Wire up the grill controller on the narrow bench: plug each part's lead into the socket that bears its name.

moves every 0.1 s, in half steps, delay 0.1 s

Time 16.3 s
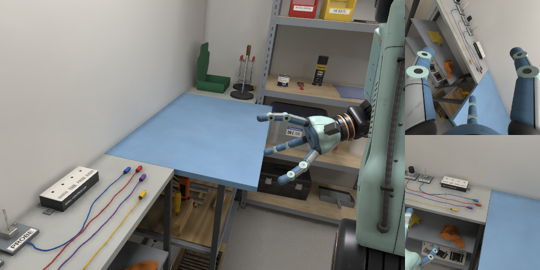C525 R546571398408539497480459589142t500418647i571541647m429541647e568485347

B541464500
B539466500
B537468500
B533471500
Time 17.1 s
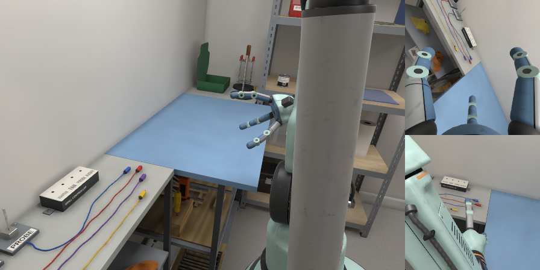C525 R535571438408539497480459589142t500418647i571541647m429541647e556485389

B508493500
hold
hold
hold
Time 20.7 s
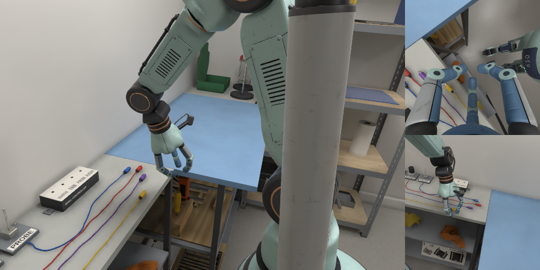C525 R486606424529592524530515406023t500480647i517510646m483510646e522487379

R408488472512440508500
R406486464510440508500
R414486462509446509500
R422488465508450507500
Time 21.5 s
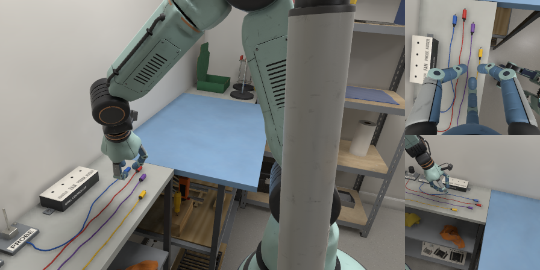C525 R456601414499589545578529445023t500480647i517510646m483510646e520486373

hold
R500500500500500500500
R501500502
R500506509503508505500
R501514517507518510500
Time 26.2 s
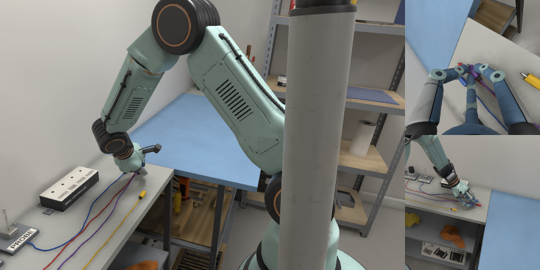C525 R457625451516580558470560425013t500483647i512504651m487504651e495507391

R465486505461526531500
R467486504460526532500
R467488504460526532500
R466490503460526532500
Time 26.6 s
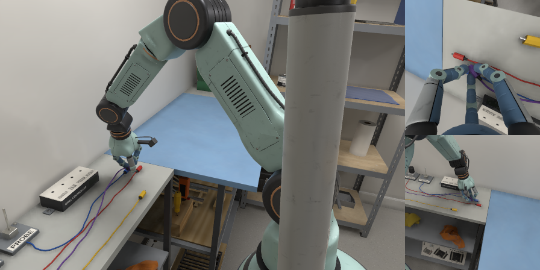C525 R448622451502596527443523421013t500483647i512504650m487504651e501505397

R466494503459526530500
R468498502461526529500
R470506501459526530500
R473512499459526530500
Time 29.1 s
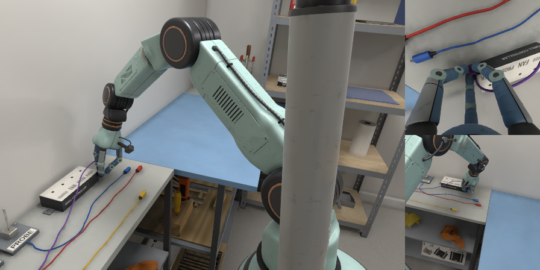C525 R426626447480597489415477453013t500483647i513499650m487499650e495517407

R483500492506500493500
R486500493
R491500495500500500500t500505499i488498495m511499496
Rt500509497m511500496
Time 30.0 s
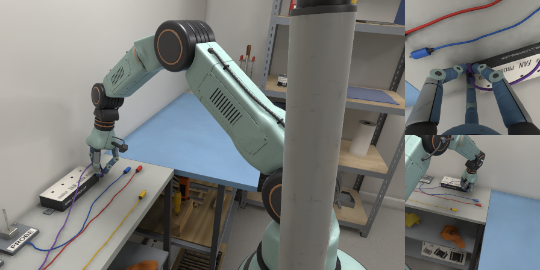C525 R425626447484598491414482453011t500480648i510501650m490502650e493518406

hold
Rt500506498i487497494m513496494
R494500496t500514494i477491486m523490486
R497500497t500522488i468486476m532486476
R499500498t500525486i466485474m534485474
R502500499
R505496502t500524487
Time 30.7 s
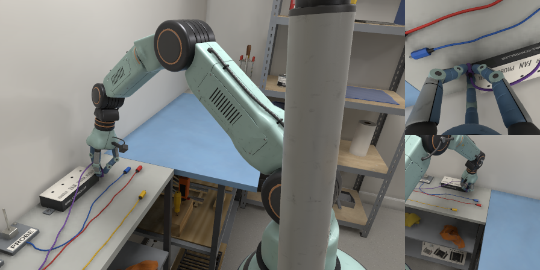C525 R425626447484598491414481453009t500482647i509502649m491502649e493518406

R509482505500504500500
R511464506500512500500
R507448501498528501500t500523488m532482473
R498440496498542501500
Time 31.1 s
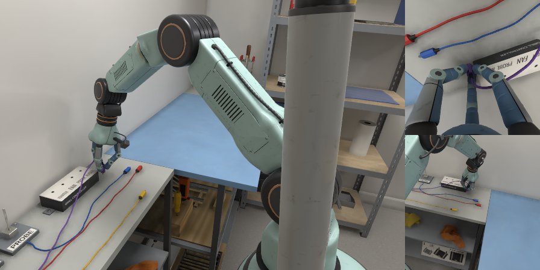C525 R427621448483598492411481459008t500482647i509502649m492503649e495515405

R484454483500550500500
R470474472500554500500
R459488464500556500500
R454496462500556500500
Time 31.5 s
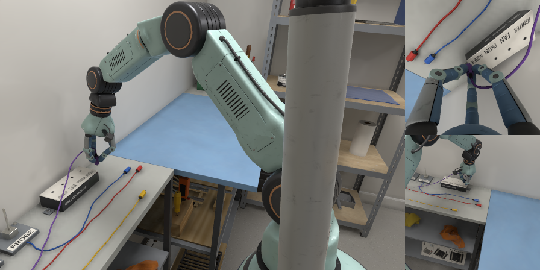C525 R421612442481598500402481501008t500482647i509502649m492503649e496509399

R454500462500552500500
R457502465500546500500
R462506471500534500500
R471508480500518500500
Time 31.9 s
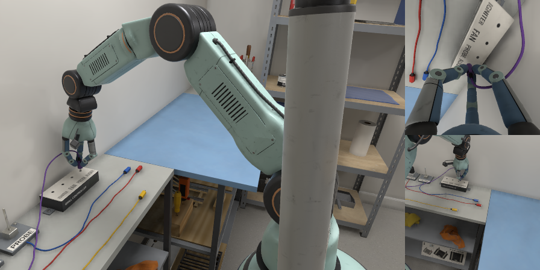C525 R412612435483598506407481533008t500482647i509502649m492503649e491512394

R482504489
hold
hold
hold
R494500483
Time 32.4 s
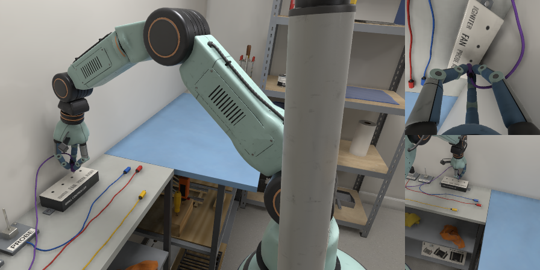C525 R410613434483598507408481536008t500482647i509502649m492503649e490513394

R485502463
R476502443499500498500
R473502433
R474506439499500498500
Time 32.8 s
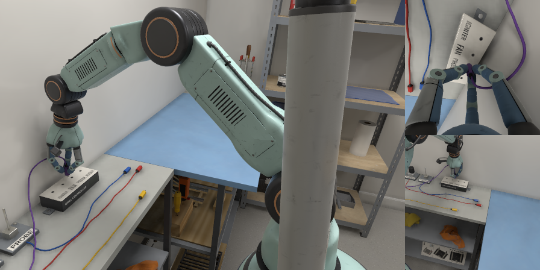C525 R407613426483598507408482536008t500482647i509502649m492503649e489513391

R479510450
R489514472497500499500
R496516491
R499514498
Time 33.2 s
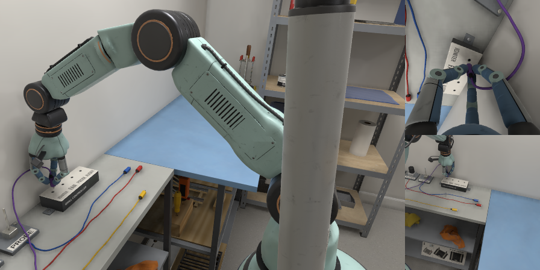C525 R402616416484599506408483536008t500482647i509502649m492503649e485514387

R499508498
R498504496
R498502496
R500502496
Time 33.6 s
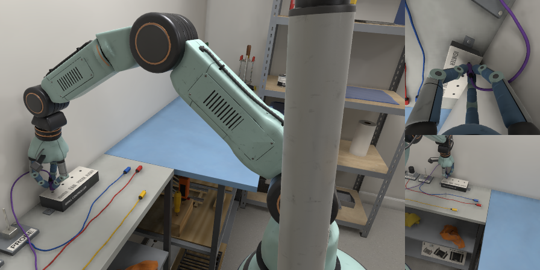C525 R402617415484599505408483536008t500482647i509502649m492503649e485515387

R500502496
R500502500
R502502504
R502502504
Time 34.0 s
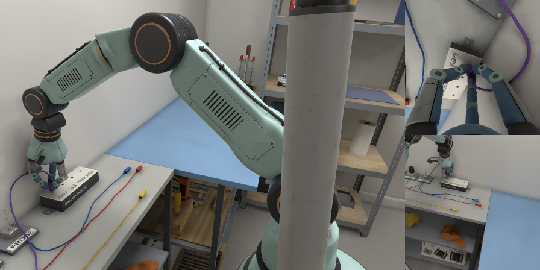C525 R402618415484599506408483536008t500482647i509502649m492503649e485515387

R500504504
R499506503
R499508498
hold
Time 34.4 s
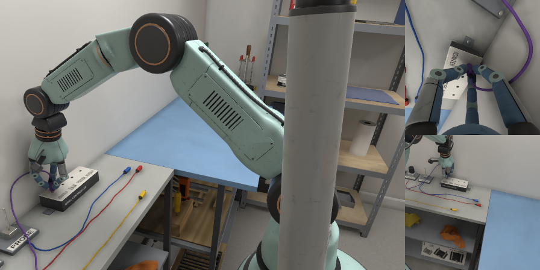C525 R402618415484599505408483536008t500482647i509502649m492503649e484515387

hold
hold
R502508499
R502512499
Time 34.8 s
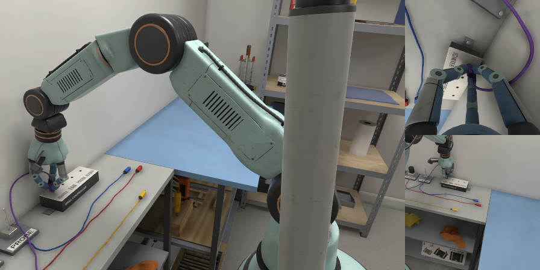C525 R402618415484599506408483536008t500482647i509502649m492503649e484515387

R500514500
R500514500
R502512499
R502510499
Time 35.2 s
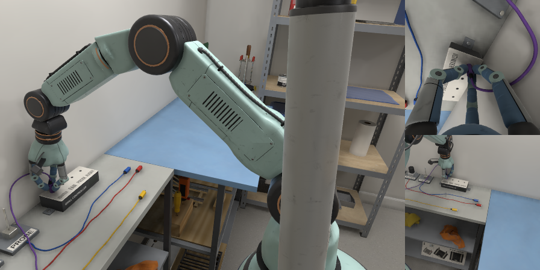C525 R402620415484599506408483536008t500482647i509503649m492503649e484516387

hold
hold
R500512500
R500514500
R502516499
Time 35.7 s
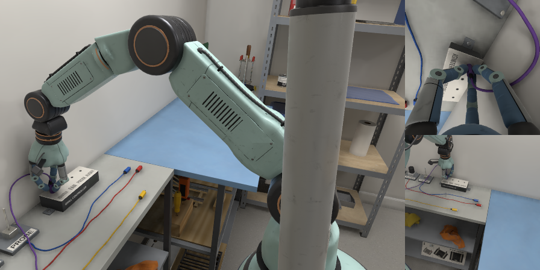C525 R402620415484599506408483536008t500482647i509503649m492503649e484516387

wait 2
R500512500
R502506499
R502502499
R502500499
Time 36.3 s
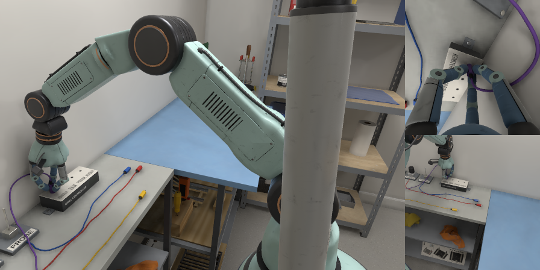C525 R402620415484599506408483536008t500482647i509503649m492503649e484516387

R502498499
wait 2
Rt500520489i470485477m529485477
Rt500510494i486494488m514493488
R503500501t500499499i504505496m495504496
Rt500495500i511508498m488508498
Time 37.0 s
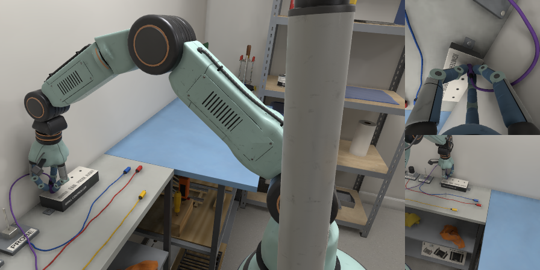C525 R402620415484599505408483536009t500482646i510504648m491504648e484516387

R500496500t500494501i511508499m487508499
Rt500495501m490506500
Rt500498500i503502500m497502500
hold
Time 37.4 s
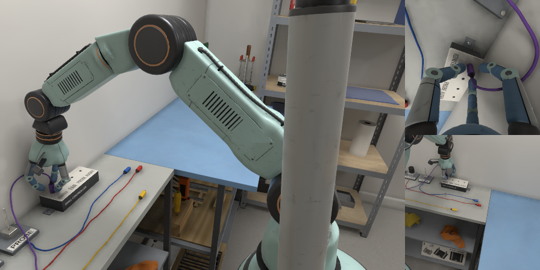C525 R402620415484599505408483536031t500476646i520511646m480512646e484516387

Rt500501500
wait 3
R504478498t500503500i497499500m503498500
R510454498502500499500t500507497i491495496m508495496
R522434496503494497500t500502500i498499500m502499500
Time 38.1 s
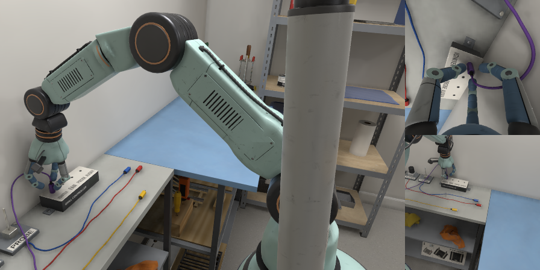C525 R403615415484599506408483536024t500480646i517510645m483510645e486513386

R537432494505484491500t500507497i491495496m509495496
R554454497509470482500t500498501i503502502m497502502
R568486499514458474500t500506498i493496497m507496497
R574504499516454468500t500496502i504502503m496502503
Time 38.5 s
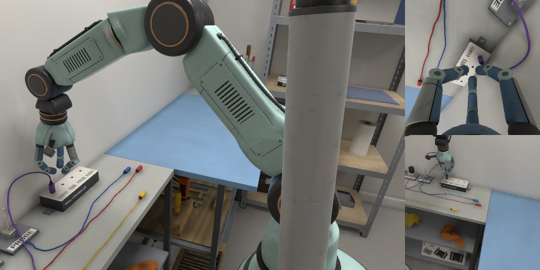C525 R414605414494599510401492515016t500483645i514508644m486508644e493505383

R576508498516450468500i504502502
R569510497515452471500
R570514499516450468500
R565516498516452468500
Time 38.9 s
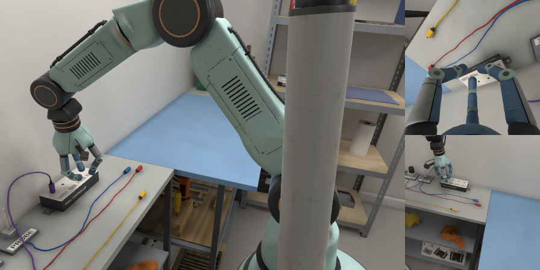C525 R429607414508597521402512483023t500480646i517510646m484509647e496502381

R559518499517452470500
R555520501517452470500
R554522502517452470500
R549524502515452471500
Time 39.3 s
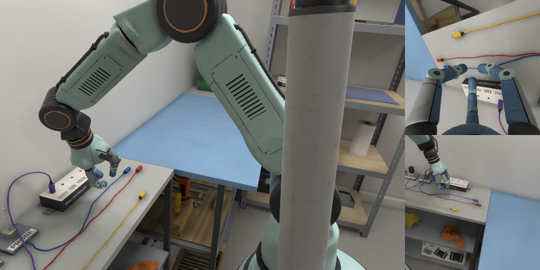C525 R444611415519589541424540449024t500480647i517510646m483510647e497500377

R547526501515452471500
R547528501517452470500
R545528501517452470500
R543526502515454471500
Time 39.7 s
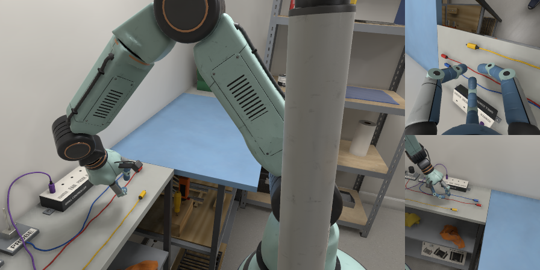C525 R453616416520580557453558434024t500480647i517510646m483510647e497500375

R538524502513460476500
R529518502509470482500
R521512502508480488500
R509506500504490494500
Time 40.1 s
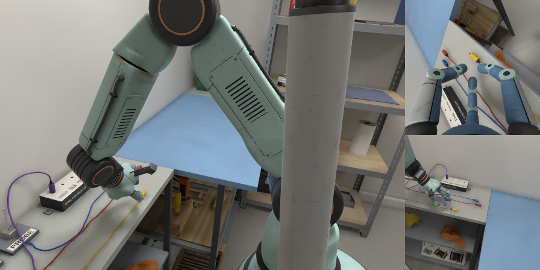C525 R460621416515571569483570431024t500480647i517510646m483510647e495501372

hold
hold
R504510514
R508520527
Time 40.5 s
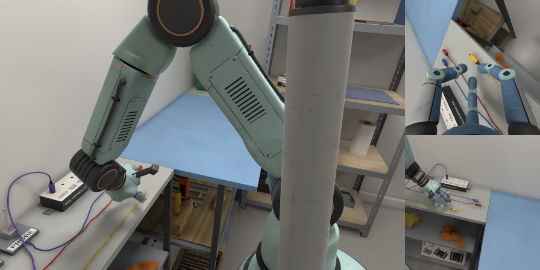C525 R461622417515571569485571431024t500480647i517510646m483510647e494501373

R512528536
R511530539500502500500
R509528533
R507524525
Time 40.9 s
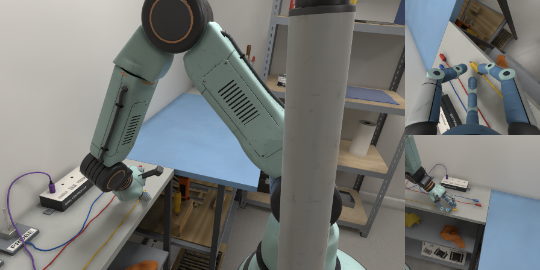C525 R463628425516571569485571431024t500480647i517510646m483510647e491505377

R505520515
R502516508
hold
hold
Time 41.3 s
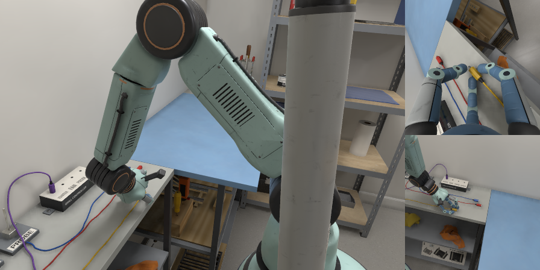C525 R464631428516571569484571431024t500480647i517510646m483509647e489507379

hold
Rt500503500i491495500m508496500
Ri491495501m510495500
Ri491495500
Ri488494498m511494497
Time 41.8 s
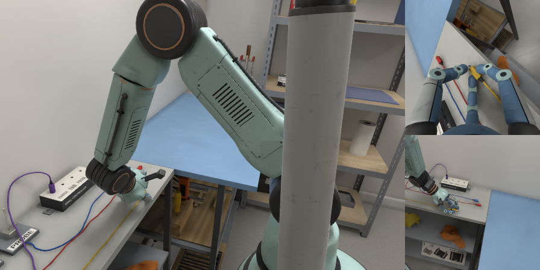C525 R464631427515571569485571431016t500482647i514507648m487507648e489507379

Ri486495496m515494495
Ri485496495
Ri486498495m515498495
hold
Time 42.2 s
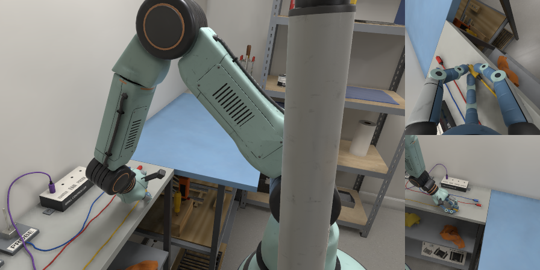C525 R464631427515571569485571431013t500483647i513504650m488503650e489507379

hold
R499482503498502501500
R494464505494504505500
R482464517482512513500
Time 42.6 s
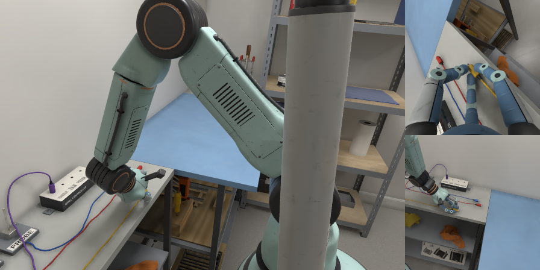C525 R464630428516571569484571431013t500483647i513504650m488503650e490506379

R469478528472520520500
R461484535465524525500
R459484539461526529500
R459486539461526531500
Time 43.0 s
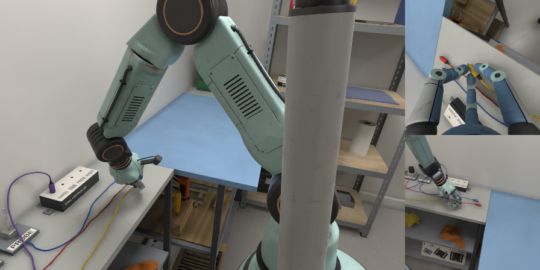C525 R457624433512587549463549421013t500483647i513504650m488503650e500500385

R457486540460528532500
R460488536459526530500
R460490536459526530500
R460494534461526529500
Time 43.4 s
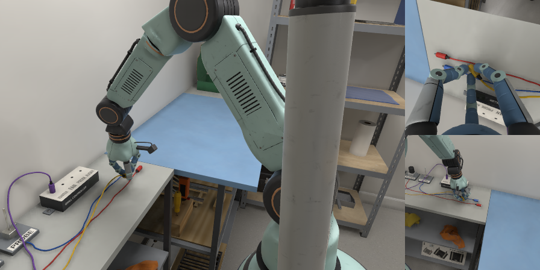C525 R447622441497598520439514422013t500483647i513504650m488503650e503502394

R460498532461526529500
R464506528459526530500
R465512525460526532500
R469518519462524528500
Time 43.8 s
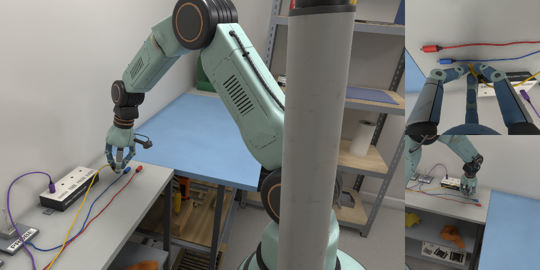C525 R438622447476597493426477437013t500483647i513504650m488503650e503508405

R474520514465524525500
R480518509473518519500
R487512506483512515500
R496506500491506509500
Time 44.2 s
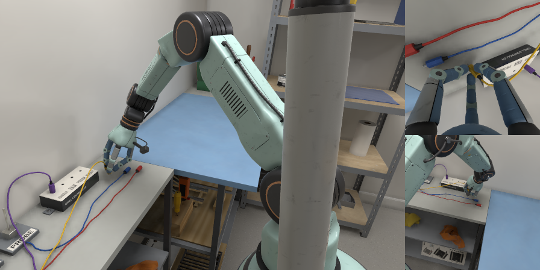C525 R433624450460589479423455455013t500483647i513504650m488503650e502514412

R500502500
hold
hold
hold
hold
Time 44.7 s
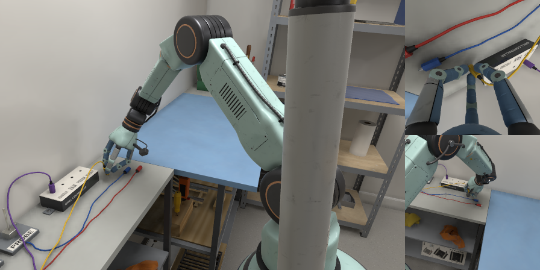C525 R432625450456587476424450459013t500483647i513504650m488503650e502515414

R501500497
hold
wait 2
R494498496501500497500
R489496494503500497500
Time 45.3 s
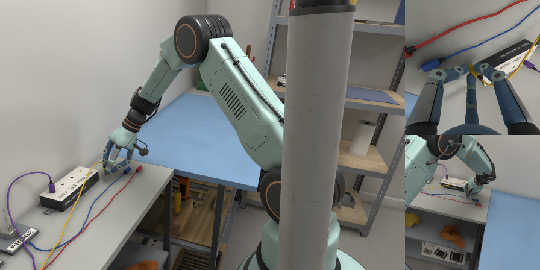C525 R432625450456587476424450459013t500483647i513504650m488503650e502515413

R486498493504500494500
R486502493505500491500
R485504491507500486500
R484504490510500480500
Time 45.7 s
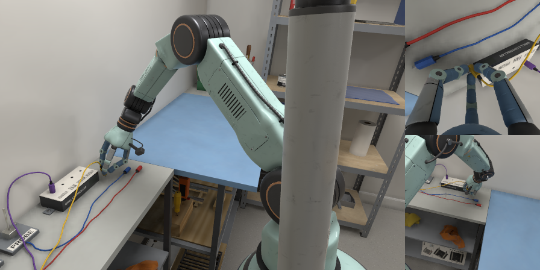C525 R430625449460589478422455457013t500483647i513504650m488503650e501515412

R482502491515500475500
R482500491516500473500
R482500491512500479500
R483500492509500485500
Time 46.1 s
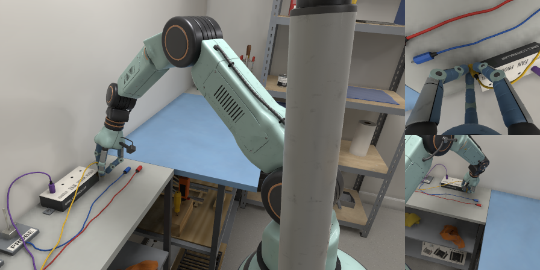C525 R427626447477596487415473454012t500483647i514501650m489499649e496516408

R483500492
R486500493
hold
R493500499500500500500
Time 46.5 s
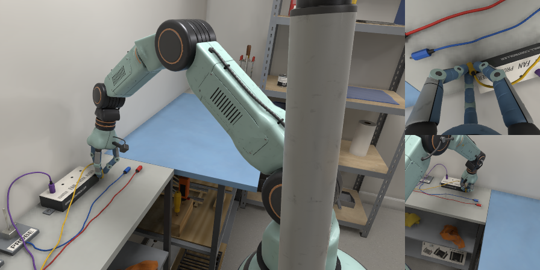C525 R425626446483598491414481453012t500482647i515503651m492497647e493518406

Rt500502500i484498494
R496500500t500502499
Rt500504499i485496494m509505498
R495500498t500504498i485495493m509506498
R492500497t500505498
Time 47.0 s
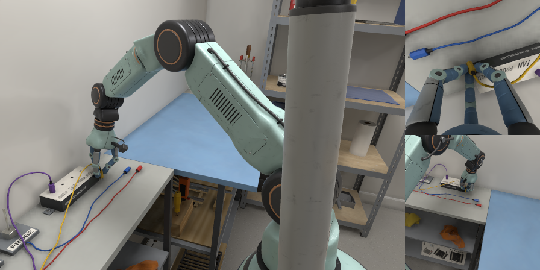C525 R425626446484598491414481453011t500482647i514504651m493497647e493518406

R492500497
hold
hold
Rt500508497i479493490m514500494
R495500498t500516492i469487480m523494485
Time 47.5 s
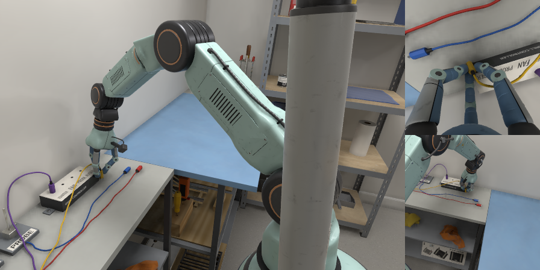C525 R425626446484598491414481453011t500482647i514503651m493496647e493518406

R497500499t500522487i462483471m530490477
R500500500t500522488i462483472m530491478
R503500503i463483472
R504496505t500520489i463482472m529492479
